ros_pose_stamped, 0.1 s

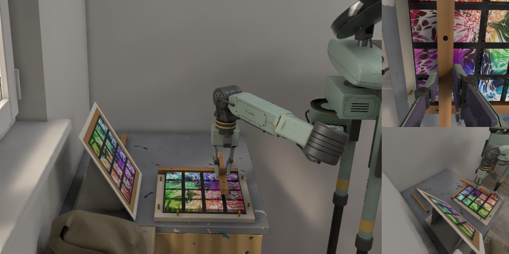R 565 56 80, 1 0 -100, 100 1 1, 21. Base. Camera 707 1609 847, -2 -93 -37, -100 1 3
pose: {position: {x: 0.5651, y: 0.0557, z: 0.0796}, orientation: {x: 0.704, y: 0.710, z: 0.003, w: 0.006}}
gripper: {position: 0.0212}
base: {forward: 0.0000, left: 0.0000, turn_left: 0.000}

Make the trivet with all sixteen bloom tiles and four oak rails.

pose: {position: {x: 0.5200, y: 0.0942, z: 0.0790}, orientation: {x: 0.704, y: 0.710, z: 0.000, w: 0.001}}
gripper: {position: 0.0000}
base: {forward: 0.0000, left: 0.0002, turn_left: 0.000}
